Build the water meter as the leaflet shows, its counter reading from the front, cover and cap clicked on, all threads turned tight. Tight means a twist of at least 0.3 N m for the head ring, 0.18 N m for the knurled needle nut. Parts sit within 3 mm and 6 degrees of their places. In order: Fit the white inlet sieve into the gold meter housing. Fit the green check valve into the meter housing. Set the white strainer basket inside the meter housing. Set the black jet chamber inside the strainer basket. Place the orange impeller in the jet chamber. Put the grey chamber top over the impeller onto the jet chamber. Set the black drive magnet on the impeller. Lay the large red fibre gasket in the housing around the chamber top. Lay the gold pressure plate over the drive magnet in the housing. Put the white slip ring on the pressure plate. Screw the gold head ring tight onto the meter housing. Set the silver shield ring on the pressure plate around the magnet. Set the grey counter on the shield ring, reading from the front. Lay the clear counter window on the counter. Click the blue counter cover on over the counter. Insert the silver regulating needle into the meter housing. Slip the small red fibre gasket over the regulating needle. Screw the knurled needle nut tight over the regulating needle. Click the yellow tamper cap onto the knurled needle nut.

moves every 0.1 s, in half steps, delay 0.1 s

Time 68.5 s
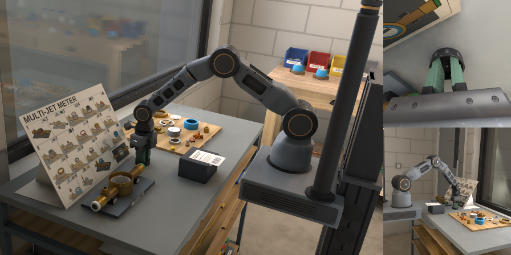C522 R473672565501600500555499584015e537567554

R498440492
R497424477500496500500
R491434451500484500500
R486460425500472500500
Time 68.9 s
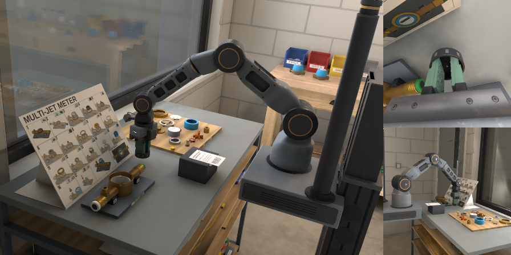C522 R472659562500600500553500585015e541560551

R483482407500464500500
R480488398500462500500
R482490397500464500500
R480490396500464500500
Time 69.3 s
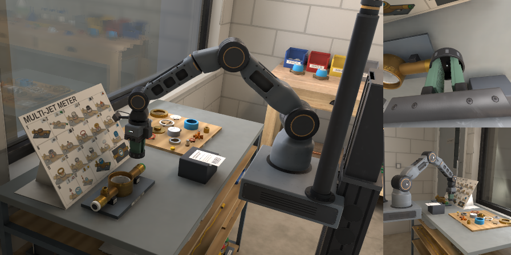C522 R468655542500600501529499596015e540560541

R482490397498464499500
R482490397498464499500
R482492399500464500500
R483496409500466500500
